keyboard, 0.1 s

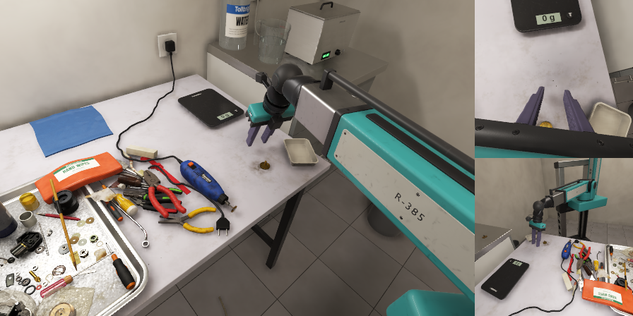R 112 547 682, -13 95 30, 92 0 39, 42. Camera 588, 6 68 73, 100 -9 0

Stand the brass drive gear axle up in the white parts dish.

> d6 r3 s17
